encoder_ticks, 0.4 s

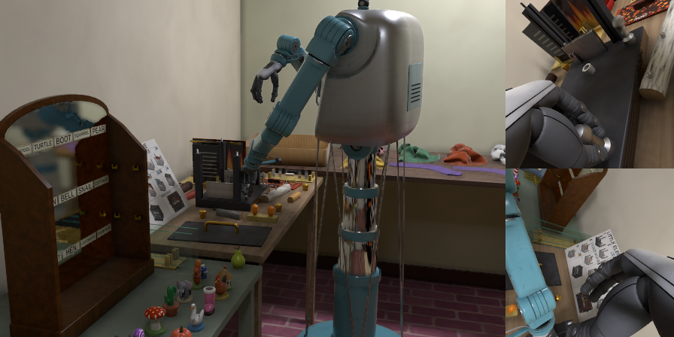R joints 50 12 -54 118 46 -92 18, 359 43 432, 0 1 -100, 50 86 0, 40, tips 15 20 125, 23 74 126, 6 74 125. L joints 29 11 -66 57 13 -27 29, 442 33 64, 3 -2 -100, -84 54 -4, 5, tips 14 -31 124, 24 -52 125, 6 -51 122. Torso joints 506. Base. Camera -633 1909 644, 48 -85 -22, -87 -49 0
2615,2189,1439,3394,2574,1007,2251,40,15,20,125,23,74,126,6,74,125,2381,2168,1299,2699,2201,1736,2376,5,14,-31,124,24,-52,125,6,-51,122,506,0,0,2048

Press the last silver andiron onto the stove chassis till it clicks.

2616,2188,1439,3394,2574,1006,2251,40,15,19,125,23,75,126,6,74,125,2377,2176,1301,2718,2201,1723,2378,0,15,-38,124,24,-52,125,6,-52,124,506,0,0,2048
